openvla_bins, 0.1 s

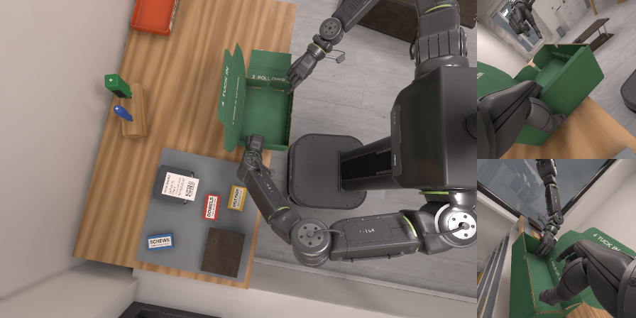R 195 -254 966, -32 46 83, -56 62 -56, 40, tips 12 3 104, 13 75 105, 5 36 62, -8 34 55, -18 33 50. L 71 -48 1041, 0 6 100, -26 96 -6, 3, tips 14 -32 103, 18 -48 106, 4 -46 104, -10 -45 101, -23 -45 91. Base. Camera 1865, 2 -13 -99

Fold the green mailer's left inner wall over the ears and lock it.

129 124 129 127 127 131 127 128 128 128 128 128 128 128 128 128 128 128 128 128 128 128 128 131 128 128 128 128 0 128 128 128 128 128 128 128 128 128 128 128 128 128 128 128 128 128 128
